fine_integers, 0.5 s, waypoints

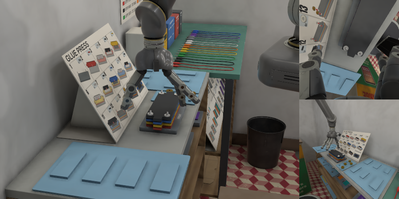R 457 205 98, 0 0 -100, -79 -61 0, 152, tips 0 -90 177, 30 118 162, 0 90 178, -30 125 157. Base. Camera -162 1225 616, 49 -78 -39, -85 -52 -1
45657,20485,9818,-28219,13781,-28,15230,0,-9036,17667,3034,11840,16247,0,8959,17810,-3035,12461,15705,0,0,0

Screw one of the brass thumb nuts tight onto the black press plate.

45804,17300,11225,-29022,12001,-44,12595,0,-7574,17597,3034,12465,15727,0,7075,17812,-3034,12382,15709,24,1,3
